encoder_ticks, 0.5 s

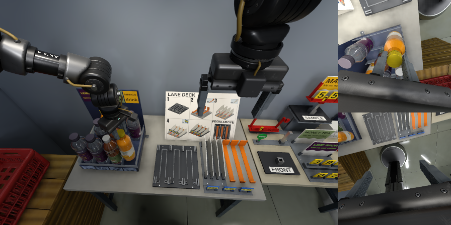R joints 151 17 -116 125 -49 44 -159, 370 -114 536, 0 0 -100, 0 -100 0, 110. L joints 107 27 -127 109 -58 5 50, 498 226 249, 0 0 -100, -88 47 0, 33. Torso joints 931. Camera 131 4 782, 68 3 -73, 5 -100 0
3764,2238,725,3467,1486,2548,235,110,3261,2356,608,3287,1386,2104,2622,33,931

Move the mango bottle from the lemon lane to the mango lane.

3767,2239,726,3467,1486,2550,234,110,3176,2355,627,3246,1384,2047,2592,49,930
